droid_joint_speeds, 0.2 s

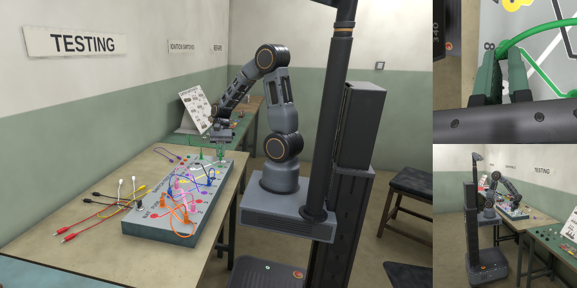R joints 28 8 132 23 64 -150, 321 -65 105, -14 47 -87, 95 30 0, 11. Torso joints 434. Base. Camera 35 958 532, 27 -90 -34, -96 -29 2

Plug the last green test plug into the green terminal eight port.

[0.02, 0.09, 0.04, 0.07, -0.07, -0.06, 1.00, 0.000, 0.000, 0.000, 0.00]
